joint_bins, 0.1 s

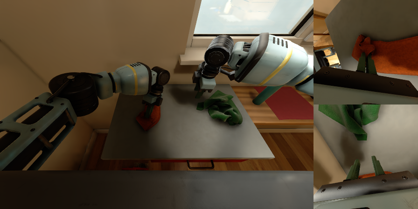R joints 115 40 -90 100 84 -87 -24, 538 -192 286, 13 -1 -99, -99 9 -13, 36. L joints 106 0 -102 56 103 -104 -65, 481 45 177, -43 27 -86, 73 -46 -51, 4. Torso joints 429. Base. Head 0 52. Camera 177 0 654, 62 0 -79, 0 -100 0

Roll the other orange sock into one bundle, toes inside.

128 128 128 128 128 128 128 82 128 129 128 130 128 128 129 102 128 128 128 128 128 128
